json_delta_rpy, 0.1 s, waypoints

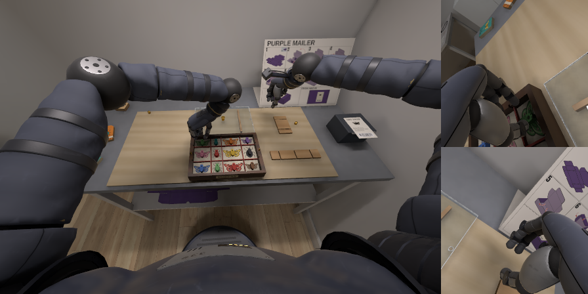R 635 -261 120, 0 0 -100, 100 -2 0, 29, tips 15 25 124, 24 68 125, 6 69 125, -10 40 66, -21 39 60. L 505 52 67, -15 4 -99, 1 -100 -4, 14, tips 15 -27 124, 15 -66 126, 7 -44 66, -10 -40 60, -22 -41 54. Base. Camera 123 -5 522, 58 -4 -81, -6 -100 0

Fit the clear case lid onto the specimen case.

{"right": {"position": {"x": 0.3, "y": 1.8, "z": 0.8}, "rotation": {"roll": 0.0, "pitch": -0.1, "yaw": 0.4}, "grip": 0.29, "thumb": {"thumb_x": 0.1, "thumb_y": 0.2, "thumb_z": 0.2}, "index": {"index_x": 0.0, "index_y": -0.3, "index_z": 0.3}, "middle": {"middle_x": 0.0, "middle_y": -0.5, "middle_z": -0.3}, "ring": {"ring_x": 0.0, "ring_y": 0.0, "ring_z": 0.6}, "little": {"little_x": 0.3, "little_y": 0.0, "little_z": 0.3}}, "left": {"position": {"x": 25.6, "y": 30.6, "z": 11.8}, "rotation": {"roll": 0.0, "pitch": -0.1, "yaw": -3.7}, "grip": 0.15, "thumb": {"thumb_x": 0.1, "thumb_y": 0.6, "thumb_z": 0.0}, "index": {"index_x": 0.2, "index_y": -1.3, "index_z": 0.0}, "middle": {"middle_x": 0.0, "middle_y": 2.0, "middle_z": 5.0}, "ring": {"ring_x": -0.1, "ring_y": -0.3, "ring_z": 2.8}, "little": {"little_x": 1.0, "little_y": 2.9, "little_z": 2.4}}}
